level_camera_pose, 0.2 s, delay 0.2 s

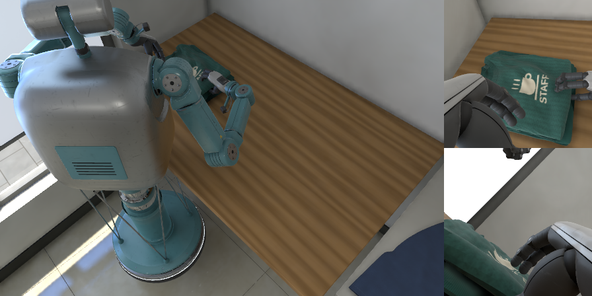R -118 1024 1090, -47 72 51, -49 -69 53, 44, tips 15 17 125, 21 76 126, 4 77 125. L -281 847 1028, 36 86 -36, -11 -34 -93, 44, tips 15 -17 124, 22 -76 125, 4 -76 125. Base. Camera 1888, -4 80 59, 100 6 0
R470756522453572551451431553044t500500500i500500500m500500500 L430712507536586464489466407044t500500500i500500500m500500500 B500500500

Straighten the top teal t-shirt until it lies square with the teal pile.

R468756525452571551452430552044
